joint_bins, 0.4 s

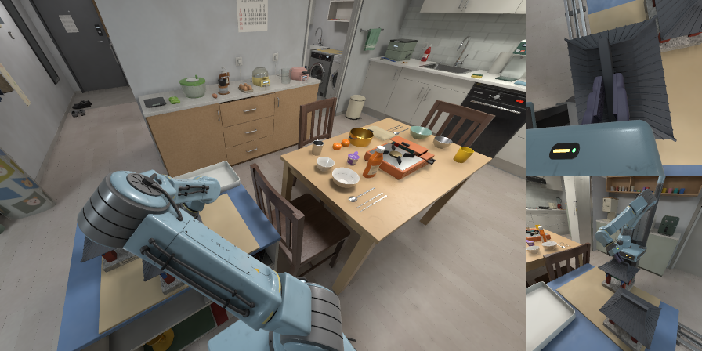R joints -48 51 -56 117 61 104 0, 508 217 233, 1 75 -66, 100 -1 0, 13. Torso joints 543. Base. Camera 13 142 810, 66 -39 -65, -51 -86 0

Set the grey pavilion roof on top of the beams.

127 132 131 132 134 126 124 0 128 128 128 128
